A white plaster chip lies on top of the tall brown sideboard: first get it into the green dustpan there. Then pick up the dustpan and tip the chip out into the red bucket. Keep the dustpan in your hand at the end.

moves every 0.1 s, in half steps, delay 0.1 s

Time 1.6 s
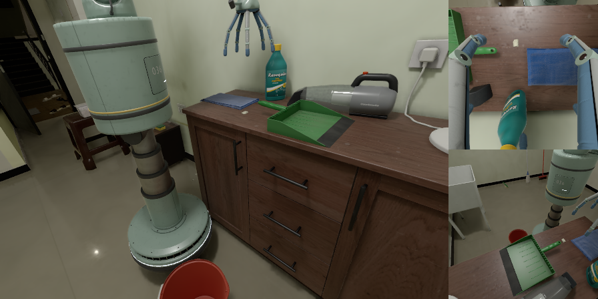C529 R526518486500600500517500599182t500400692i595469692m559581692r441581692l405469692e495399473

hold
R499502498500502500500t500506500i494502500m497495500r503495500l506502500
R499504496499506498500t500512500i489504500m493491500r507491500l511504500
R496510495499512496500t500511500i489504500m493491500r507491500l511504500
R496516493501518496500t500508500i490503500m494491500r506491500l510503500
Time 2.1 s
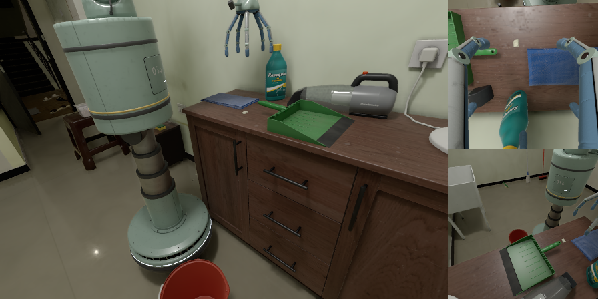C529 R525519485501600499521500598165t500411692i584473692m552572692r448572692l416473692e494399473

R497522492502524493500t500506500i490503500m494491500r506491500l510503500
R496528487499528492500t500505500i490503500m494491500r506491500l510503500
R491532486499532492500t500506500i490503500m494491500r506491500l510503500
R493532485499532492500t500507500i490503500m494491500r506491500l510503500
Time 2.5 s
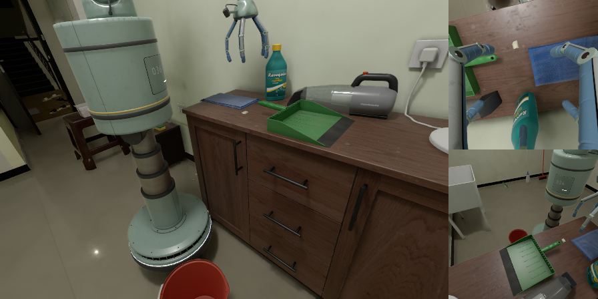C529 R525524483506600499537499593145t500418692i573476692m545562692r455562692l427476692e494401474

R495530485501532489500t500508500i490503500m494491500r506491500l510503500
R493532485501532489500t500509500i489503500m493491500r507491500l511503500
R492532488501534489500t500509500i489503500m493491500r507491500l511503500
R494530487499534492500t500509500i489504500m493491500r507491500l511504500
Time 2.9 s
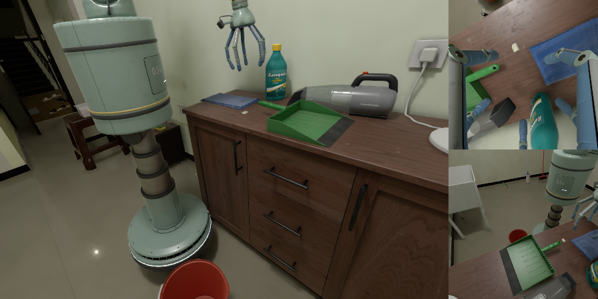C529 R524530480512599497558495581119t500429692i560480692m537551692r463551692l440480692e492404477

R493530485499532492500t500509500i489504500m493491500r507491500l511504500
R491532486499532492500t500509500i489504500m493490500r507490500l511504500
R494532487499532490500t500510500i489504500m493490500r507490500l511504500
R494532487499532490500t500510500i488504500m493490500r507490500l512504500
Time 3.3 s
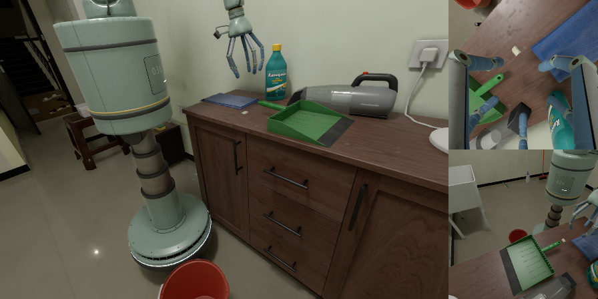C529 R523537477517598493576491564091t500441692i546485692m528539692r472539692l454485692e491410481

R493532485501532489500t500511500i495502500m497496500r503496500l505502500
R493532485501534491500t500512500i496501500m497497500r503497500l505501500
R493532485499534492500t500512500i498501500
R494532487499532492500t500505499i490503498m494491498r506491498l510503498
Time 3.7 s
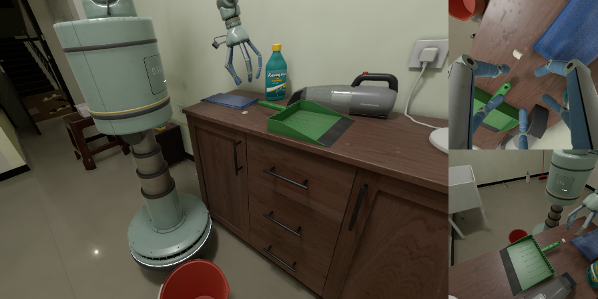C529 R522545473522597488590485541068t500458692i537488692m523532692r477532692l463488692e489419488

R494532487499532492500t500514496i476508493m486480493r515480493l523508493
R494532487499532492500t500505499i496501499m498497499r502497499l504501499
R492532488499532490500t500499501i509497502m506508502r494508502l491497502
R494532487501532489500l485495504
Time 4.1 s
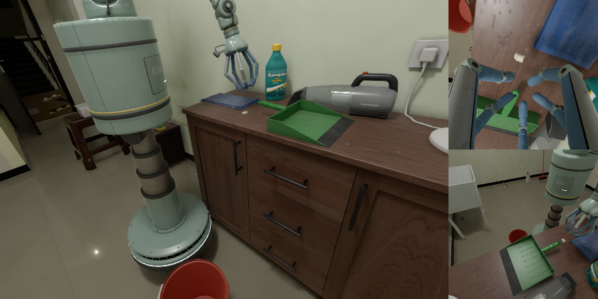C529 R521551471524595482595480522045t500467690i525492689m515521689r485521689l475492689e487425492

R496532487501534489500t500497501
R496532487499534492500
R494528489499530492500
R495524491500524494500
